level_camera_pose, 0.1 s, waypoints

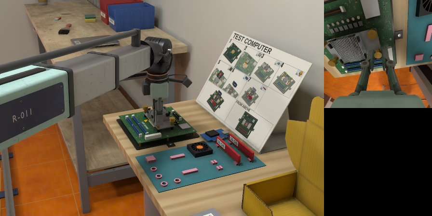R -15 563 1143, 0 100 0, 20 0 -98, 17. Base. Camera 628, 0 42 91, 100 1 0
R496641536500600500520500402017 B500500500

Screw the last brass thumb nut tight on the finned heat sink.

R496641536500600500521500402000
